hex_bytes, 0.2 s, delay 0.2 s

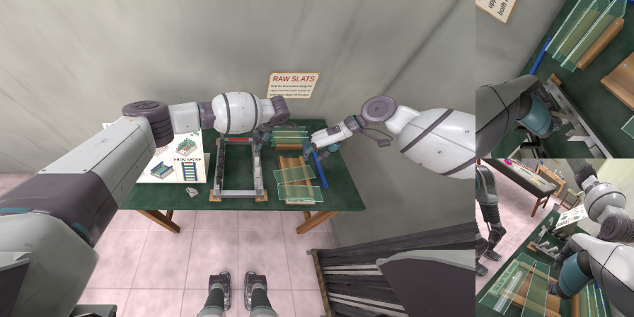R 312 532 387, -3 100 0, -100 -3 4, 17, tips 21 32 153, 23 84 155, 9 54 93. L 98 637 525, -34 85 -39, -1 -42 -91, 0, tips 23 -41 153, 25 -69 155, 9 -56 79. Base. Head 0 54. Camera 728, 0 81 58, 100 0 0

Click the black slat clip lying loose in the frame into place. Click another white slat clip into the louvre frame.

80D7E3800800800800DB180080080080080080080080080080B7FC801800800800FFF800800800800800800800800800800800800800800
